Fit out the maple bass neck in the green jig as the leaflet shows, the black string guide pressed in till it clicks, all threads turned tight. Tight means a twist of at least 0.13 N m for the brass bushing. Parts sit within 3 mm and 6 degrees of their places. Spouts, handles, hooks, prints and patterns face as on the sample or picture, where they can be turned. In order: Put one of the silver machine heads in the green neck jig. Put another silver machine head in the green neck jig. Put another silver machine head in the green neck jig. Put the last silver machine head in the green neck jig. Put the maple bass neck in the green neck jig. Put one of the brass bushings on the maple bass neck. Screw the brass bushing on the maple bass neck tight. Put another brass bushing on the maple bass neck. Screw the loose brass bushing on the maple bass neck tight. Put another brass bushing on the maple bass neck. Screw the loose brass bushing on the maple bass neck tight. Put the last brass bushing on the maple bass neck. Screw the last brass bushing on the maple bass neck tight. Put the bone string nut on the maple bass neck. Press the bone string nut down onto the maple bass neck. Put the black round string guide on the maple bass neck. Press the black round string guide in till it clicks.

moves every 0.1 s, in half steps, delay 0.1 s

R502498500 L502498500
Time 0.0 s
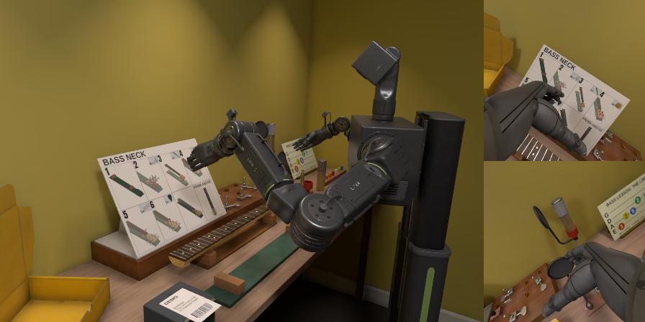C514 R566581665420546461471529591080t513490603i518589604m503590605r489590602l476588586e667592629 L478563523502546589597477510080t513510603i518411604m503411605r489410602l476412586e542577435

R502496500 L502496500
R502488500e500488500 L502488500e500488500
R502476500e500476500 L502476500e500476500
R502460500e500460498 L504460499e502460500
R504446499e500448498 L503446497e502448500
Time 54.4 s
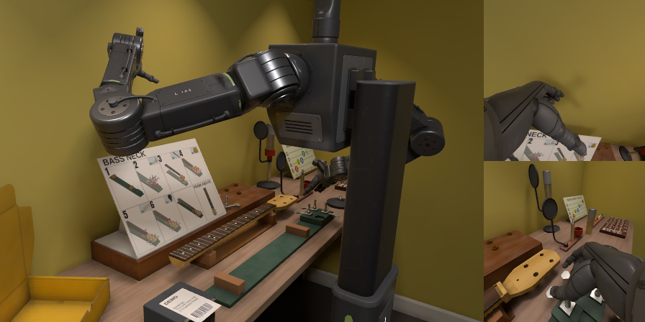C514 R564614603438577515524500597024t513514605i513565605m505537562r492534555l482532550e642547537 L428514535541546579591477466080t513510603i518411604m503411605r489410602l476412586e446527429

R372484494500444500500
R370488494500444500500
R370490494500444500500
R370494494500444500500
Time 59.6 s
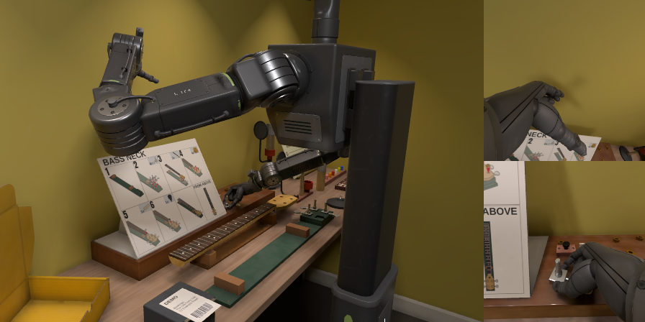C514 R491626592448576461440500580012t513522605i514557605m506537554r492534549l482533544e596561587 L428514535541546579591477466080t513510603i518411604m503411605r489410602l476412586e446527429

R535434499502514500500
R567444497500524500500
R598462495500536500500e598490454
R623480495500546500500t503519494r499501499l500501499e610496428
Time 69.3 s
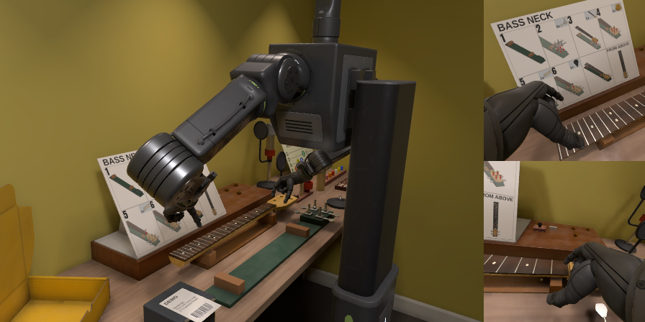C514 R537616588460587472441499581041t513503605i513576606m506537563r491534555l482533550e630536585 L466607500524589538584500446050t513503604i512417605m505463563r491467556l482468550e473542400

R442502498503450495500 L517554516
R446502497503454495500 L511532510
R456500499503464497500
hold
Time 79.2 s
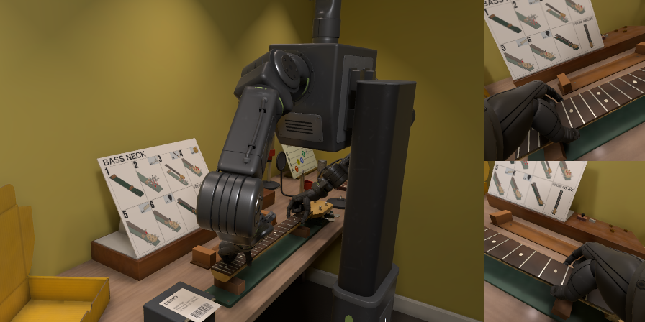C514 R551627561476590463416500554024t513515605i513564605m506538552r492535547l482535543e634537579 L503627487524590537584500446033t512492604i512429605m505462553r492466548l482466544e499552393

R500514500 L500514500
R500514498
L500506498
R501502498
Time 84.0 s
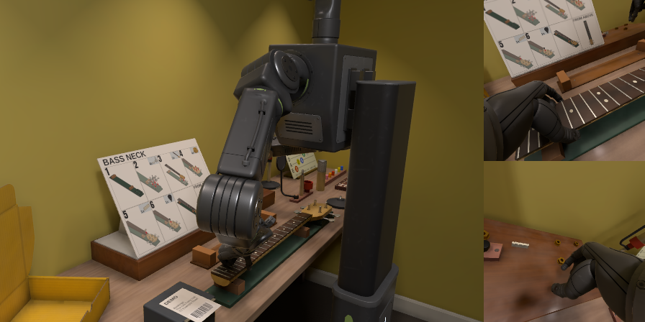C514 R507617622488599494466502594017t513519605i513560606m506537562r492534555l482533550e591557593 L502630487524590537584500446034t512493604i512429605m505462553r492464547l482465543e499554394

R421506601508532483500
R436504580507526486500
R457502557506520490500
R477500533
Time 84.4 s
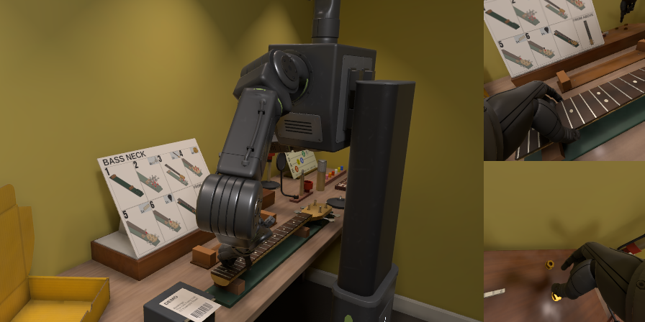C514 R493618640497600498486502599017t513519605i513560606m506537562r492534555l482533550e568558593 L502630487524590537584500446034t512493604i512429605m505462553r492464547l482465543e499553394

R491500515
hold
hold
hold
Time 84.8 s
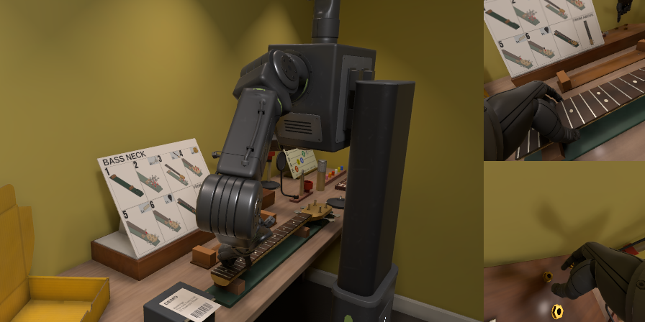C514 R490618644500600499491501600017t513519605i513560606m506537562r492534555l482533550e560557592 L502630487524590537584500446034t512492604i512429605m505462553r492464547l482465543e499553394

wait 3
R502498500
hold
hold
R497514503500510500500
R493528506502518500500
R491538506502520500500
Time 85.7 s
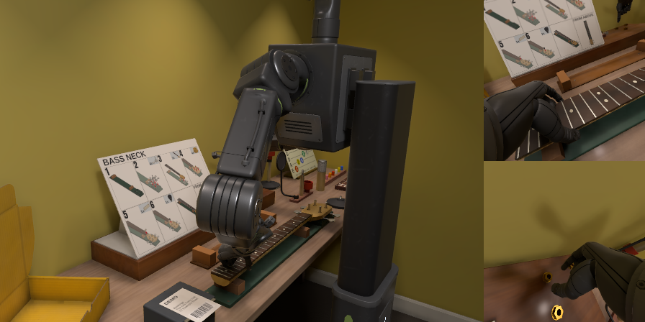C514 R490618645500600500491500600017t513519605i513560606m506537562r492534555l482533550e560557592 L502630487524590537584500446034t512492604i512429605m505462553r492464547l482465543e499553394

R493540504502516500500
R496538501
R500534500500506500500
R501524498
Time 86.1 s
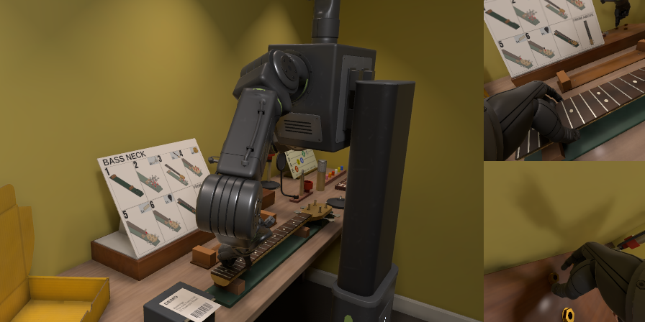C514 R488624646500600500501500600017t513519605i513560606m506537562r492534555l482533550e553557589 L502630487524590537584500446034t512492604i512429605m505462553r492464547l482465543e499553394

hold
hold
hold
hold
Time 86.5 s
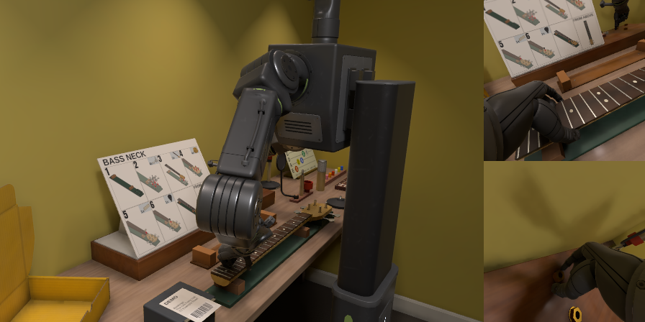C514 R488628646500600500502500600017t513519605i513560606m506537562r492534555l482533550e550557587 L502630487524590537584500446034t512492604i512429605m505462553r492464547l482465543e499553394

Rt500503500i500496500
R502498500t500506500i500494500
Ri500494500
Rt500505500i500494500
Rt500505500i501494500
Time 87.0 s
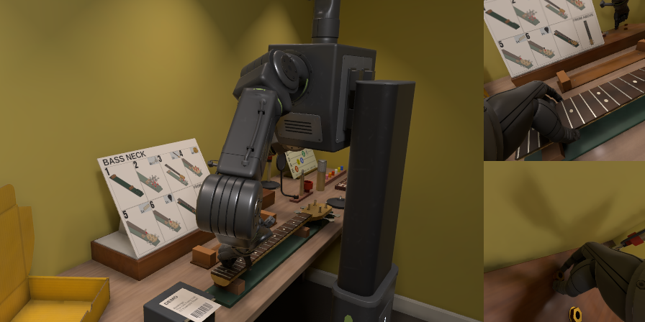C514 R488628646500600500502500600009t513524605i513554606m506537562r492534555l482533550e550557587 L502630487524590537584500446034t512492604i512429605m505462553r492464547l482465543e499553394

Rt500505500i501494500
Rt500503499i501496499
Rt500508497i501492497m500500499r500500499l500500499
Rt501512496i502488495m500500497r500500497l501500498
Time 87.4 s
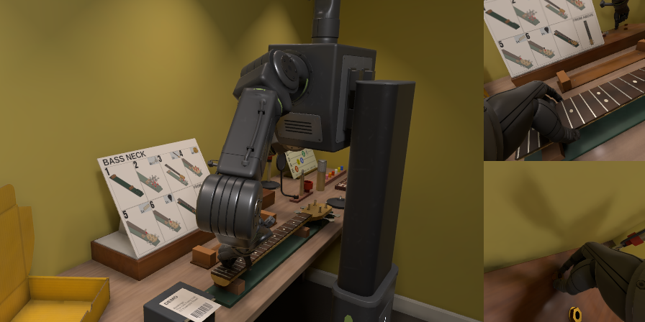C514 R488628646500600500502500600006t513525605i513551606m506537562r492534555l482533550e550557587 L502630487524590537584500446034t512492604i512429605m505462553r492464547l482465543e499553394

Rt501513496
Rt501513496i501488496m500500497l501500498
Ri501488496m500500497r500500498l500500498
Rr500500498l500500498
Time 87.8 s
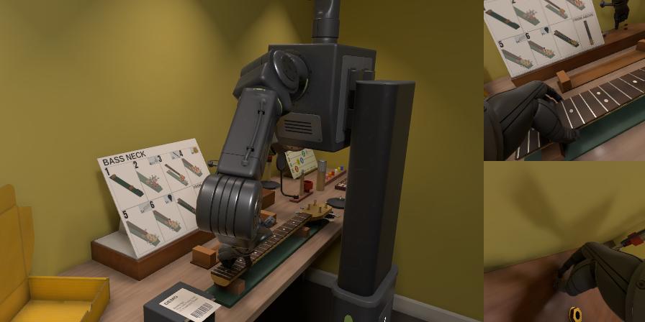C514 R488628646500600500502500600005t513526604i513551605m506537559r492534552l483533547e550557587 L502630487524590537584500446034t512492604i512429605m505462553r492464547l482465543e499553394

Rm500500497r500500498l500500498
hold
Rm500500497r500500498l500501498
hold
R502496500
R504482499m500501498r499501498l500501499
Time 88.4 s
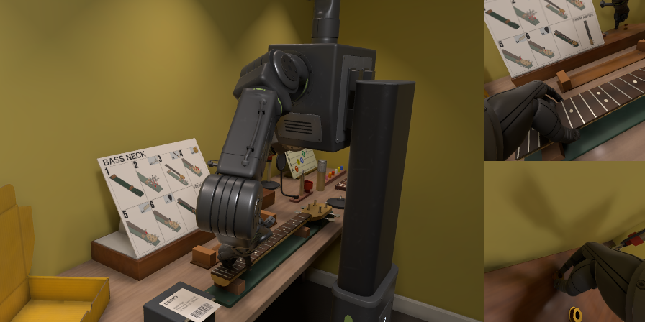C514 R488628646500600500502500600005t513526604i513551605m506537555r492534549l482534544e550557587 L502630487524590537584500446034t512492604i512429605m505462553r492464547l482465543e499553394

R511466495
R530456488500498500500
R555454480500496500500
R585462468500494500500e624510526
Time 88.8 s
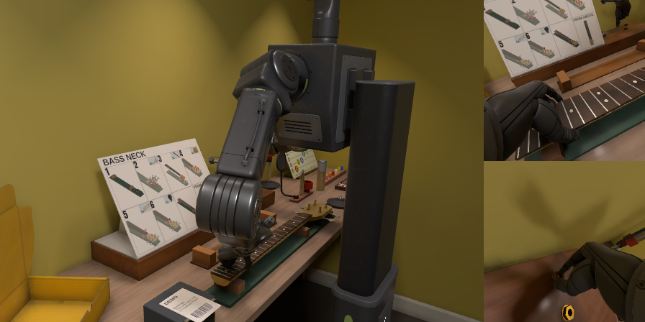C514 R490623645500600500502500600005t513526604i513551605m506538553r491535547l482535543e554558589 L502630487524590537584500446034t512492604i512429605m505462553r492464547l482465543e499553394

R611472459500494500500t502512497r500501499e645506525
R628480453500492500500
R637486448 Lt500485499i502515499
R639488446498492499500
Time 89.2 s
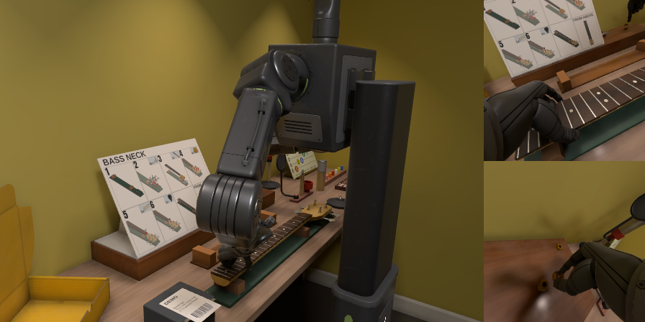C514 R506619639500600501498499600006t513526605i513551605m506538553r491535547l482535543e574559592 L502630487524590537584500446034t512492604i512429605m505462553r492464547l482465543e499553394

R639490446498492499500
R641492445498492499500e640440507
R641494447498492499500e632424509
R641496447498492500500e622408510
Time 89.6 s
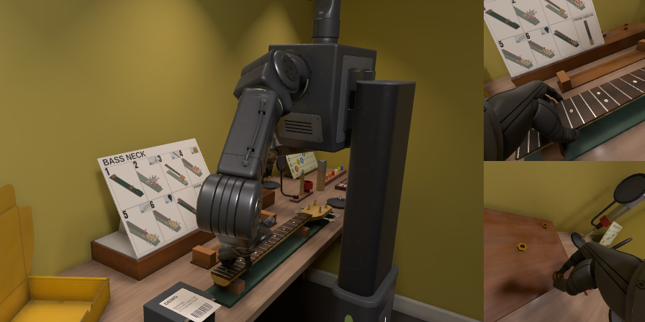C514 R524617633500600501495499600006t514526605i513551605m506538553r491536547l482535543e597554593 L502630487524590537584500446034t512492605i513429605m505462553r492464547l482465543e499554394

R641498447498492500500e610396511
R641498445498492500500e594384513
R641500445498492499500e573370520
R639500446500492498500
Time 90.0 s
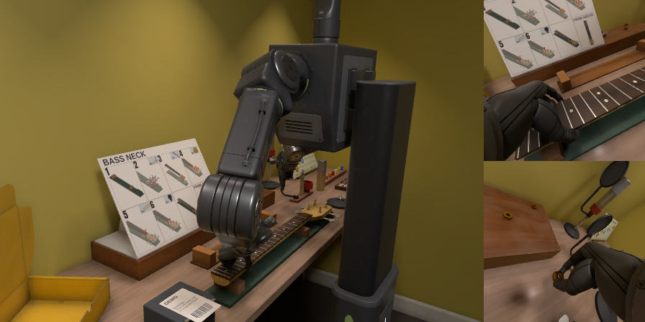C514 R548617624499600501490499600006t514526605i513551605m506538553r491536547l482535543e616540595 L502630487524590537584500446034t512492605i513429605m505462553r492464547l482465543e499554394

R637502446498492499500
R628506451498492499500
R613510457
R586516465498496499500
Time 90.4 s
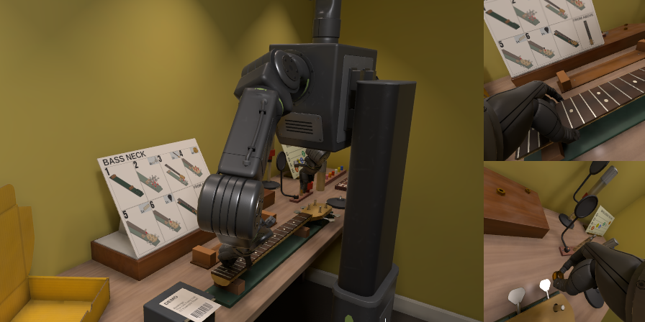C514 R568617616500600501486499599006t514526605i513551605m506538553r491536547l482535543e622520599 L503630487524590537584500446034t512492605i513429605m505462553r492464547l482465543e499553394

R562520476
R535516485500498498500
R519510493t500513496r500501500
R507504496
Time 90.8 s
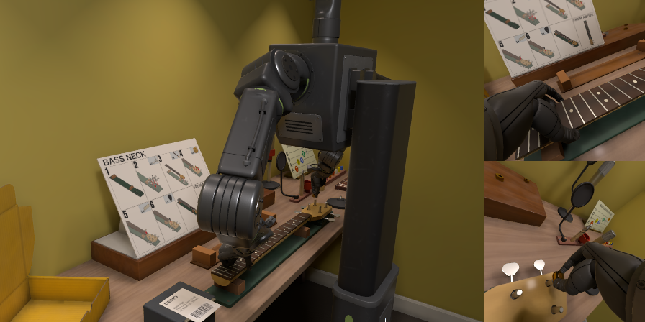C514 R577620613500600500484500599006t514526605i513551605m506538553r491536547l482535543e621514600 L503630487524590537584500446034t512492605i513429605m505462553r492464547l482465543e499553394

hold
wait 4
R498498499 Lt501486499
hold
hold
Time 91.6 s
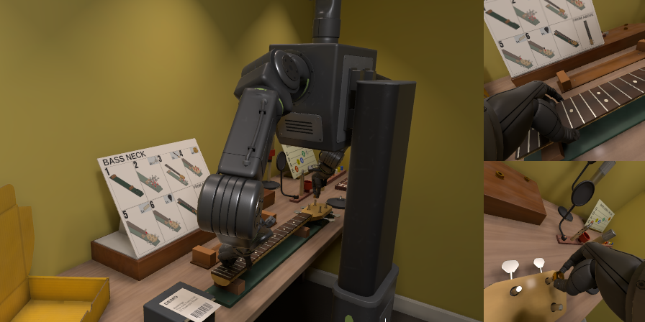C514 R578621612500600500484500599005t513526605i513551605m506538553r492536547l482535543e621514600 L503630487524590537584500446034t512492605i513429605m505462553r492464547l482465543e499553394

hold
R500500498
R500504498
R500508498
R500512498
R499512496
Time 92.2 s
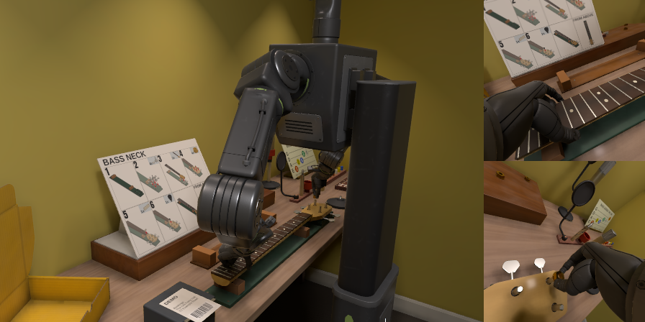C514 R577621612500600500484500599005t513526605i513551605m506538553r492536547l482535543e622515600 L503630487524590537584500446034t512492605i513429605m505462553r492464547l482465543e499553394

R499514496
R500514498
R500514498
R500514498
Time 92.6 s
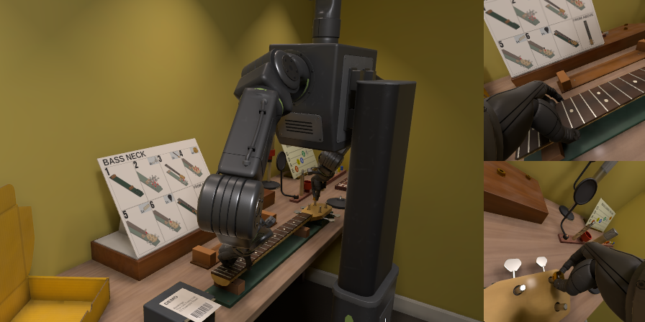C514 R577623612500600500484500599005t513526605i513551605m506538553r492536547l482535543e623518598 L503630487524590537584500446034t512492605i513429605m505462553r492464547l482465543e499553394

R500514498
R500514498
R500514498
R500514498
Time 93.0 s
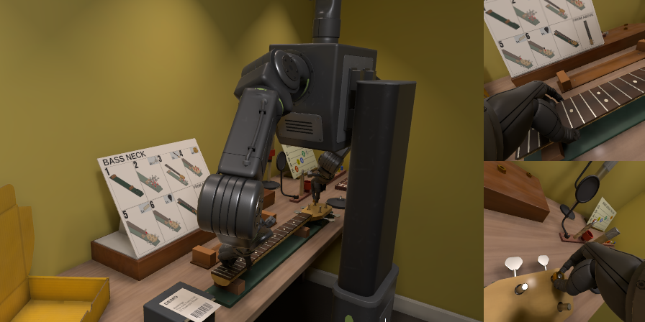C514 R577625612500600500484500599005t512526605i513551606m506538553r492536547l482535543e624521597 L503630487524590537584500446034t512492605i513429605m505462553r492464547l482465543e499553394

R500514498t503512496
R500514498 Lt502485499
hold
hold
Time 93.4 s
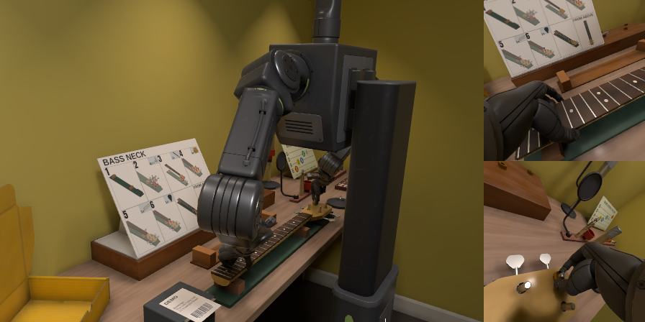C514 R577628612500600500484500599005t513527604i513551606m506538553r492536547l482535543e624523596 L503630487524590537584500446034t512492605i513429605m505462553r492464547l482465543e499553394

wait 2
Rt501506498i501493498
Rt500500501i500499500
Rt500499500i500501500
Rt500499500i500502500
Rt500498499
R500500500t501497500i500502500
Rt500496500i500505499m500498503r500498502l500500501
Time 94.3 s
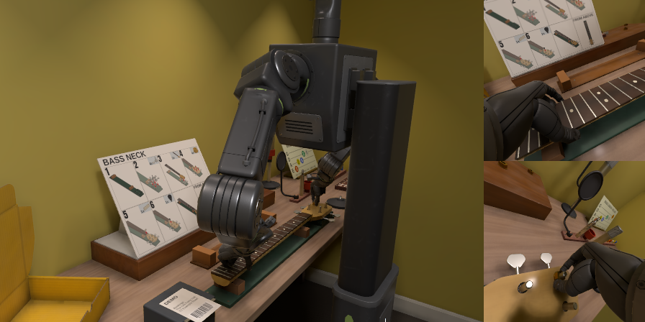C514 R577628612500600500484500599008t513525605i513554606m506538553r492536547l482535543e625524595 L503630487524590537584500446034t513492605i513429605m505462553r492464547l482465543e499553394

Ri500504499m500499503r500499503l501498503
Ri500502500m500499507r500498506l500498504
Rr500500504l500499502
R494500491m499500505r500500502l500500501
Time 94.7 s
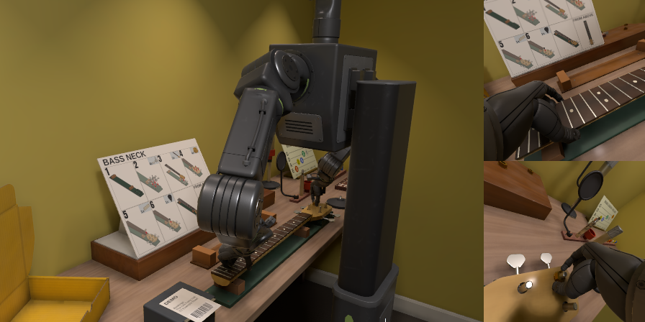C514 R577629612500600500484500599013t513521604i513558605m506536558r492534551l482533546e625524595 L503630487524590537584500446034t513492605i513429605m505462553r492464547l482465543e499553394

R482498480499500502500r500500502l500500501
R481498474m500500502
R491498482l500500501
R506498492m500500501r500500502l501500501
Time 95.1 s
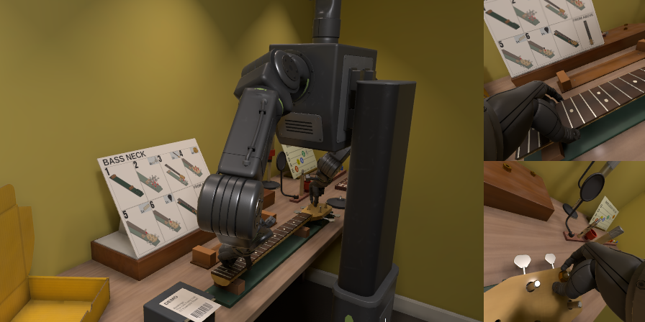C514 R575628610500600500484500599014t513521604i513558606m505536561r492534554l482533548e625525595 L503630487524590537584500446034t513492605i513429605m505462553r492464547l482465543e499553394

R517500502l501500501
R522500505l500500501
R523500502i499499499l500500502
R524500496i499498499
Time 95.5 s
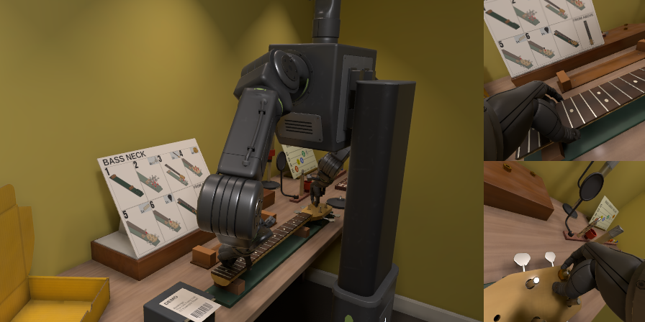C514 R577628610499600500484500599014t513521604i513560606m505536562r492534555l482533549e625524595 L502630487524590537584500446034t513492605i513429605m505462553r492464547l482465543e499553394

R522500490i499497499
R517500504i500495499
R509500537
R500498549i501493499
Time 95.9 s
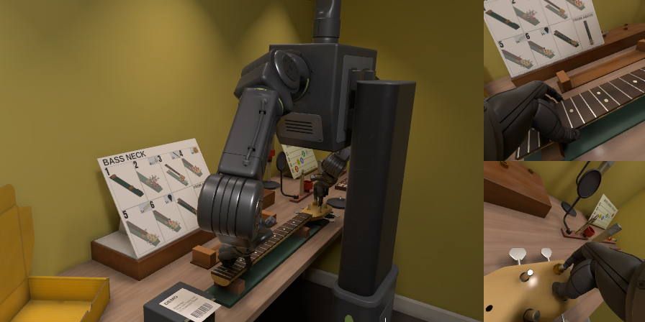C514 R580628609499600500484500599015t513521604i512561605m505536562r492534556l482533550e625523596 L502630487524590537584500446034t513492605i513429605m505462553r492464547l482465543e499553394

R489498536i501497500
R483498513i500500501
R480500495i500502501
R479500491
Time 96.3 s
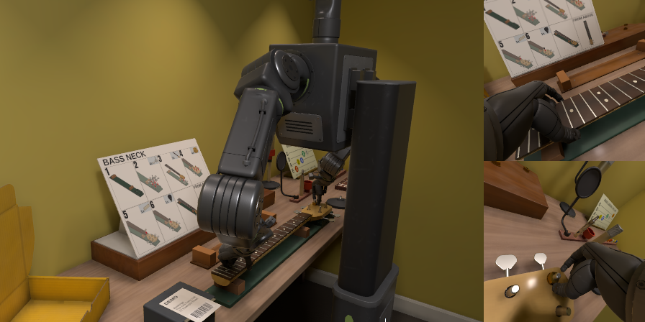C514 R579628615499600499484500599014t512520605i513557605m505536562r492534556l482533550e624522596 L503630487524590537584500446034t513492605i513429605m505462553r492464547l482465543e499553394

R478500493
R478498502t502503500
R479498507
R484498494t503504500
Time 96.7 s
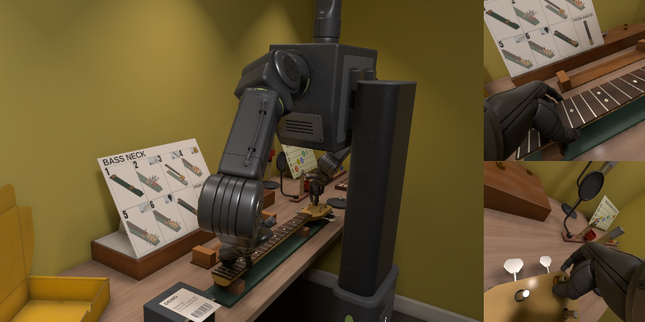C514 R576628614499600500484500599016t511518605i513558606m505536562r492534556l482533550e624524595 L503630487524590537584500446034t513492605i513429605m505462553r492464547l482465543e499554394

R492500463t503506499
R501500448
R510500460t500502500
R517500485t499499500
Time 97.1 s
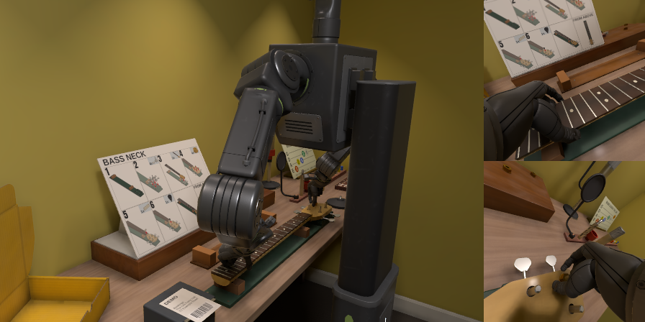C514 R574628610499600500484500599011t514523604i513558606m505536562r492534556l482533550e625526595 L503630487524590537584500446034t513492605i513429605m505462553r492464547l482465543e499553394

R519500503
R522500507t499498500
R524500504i499498499
R524500496
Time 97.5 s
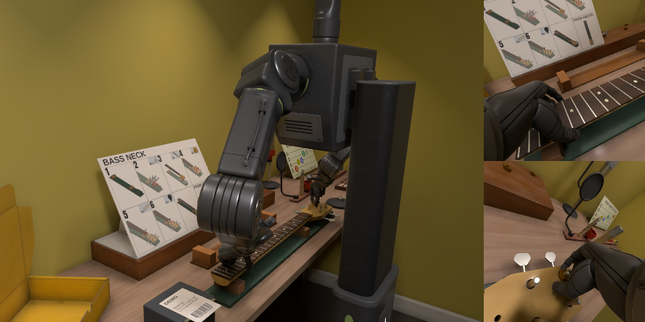C514 R577628610499600500484500599014t513521604i513559606m505536562r492534556l482533550e625525595 L502630487524590537584500446034t513492605i513429605m505462553r492464547l482465543e499554394

R524500488
R517500504i500495499
R509500535
R498498550i501493499
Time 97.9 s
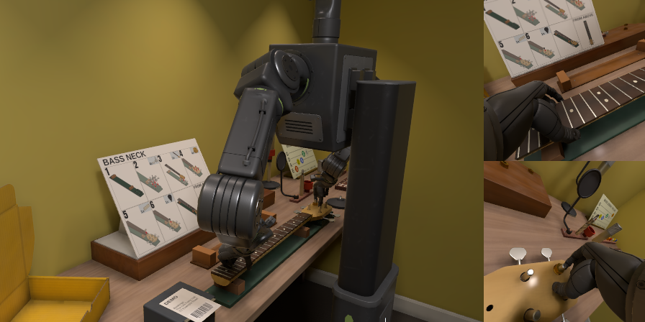C514 R580629610499600500484500599015t513521604i512560605m505536562r492534556l482533550e625523595 L503630487524590537584500446034t513492605i513429605m505462553r492464547l482465543e499553394

R489498536i500497500
R485498512i500501500
R480498495
R479498491
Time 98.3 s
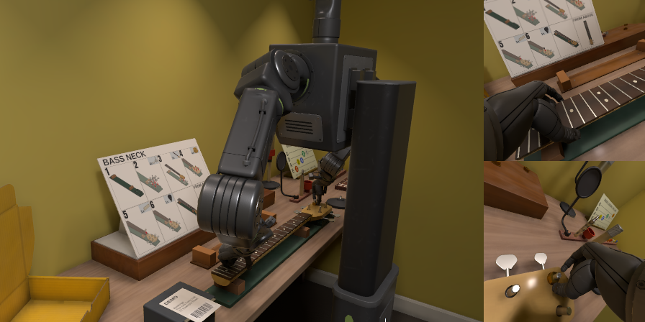C514 R579629615499600499484500599014t512520605i513557605m505536562r492534556l482533550e624522596 L503630487524590537584500446034t513492605i513429605m505462553r492464547l482465543e499554394

R478500495t501502500
R478500502
R480500509t502503500
R484500494
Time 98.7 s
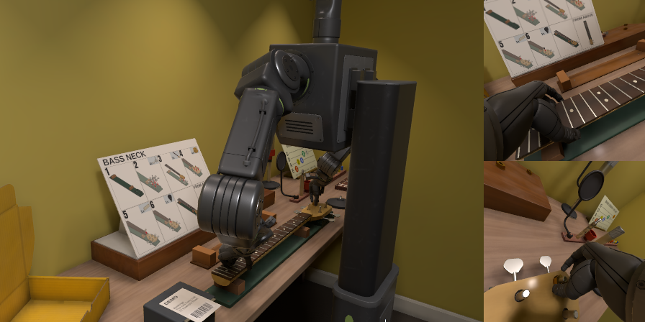C514 R576629614499600500484500599016t511518605i513557605m505536562r492534556l482533550e624524595 L503630487524590537584500446034t513492605i513429605m505462553r492464547l482465543e499554394

R492500463t503505499
R501498448t502506499
R510498460t500502499
R516498483t499499500
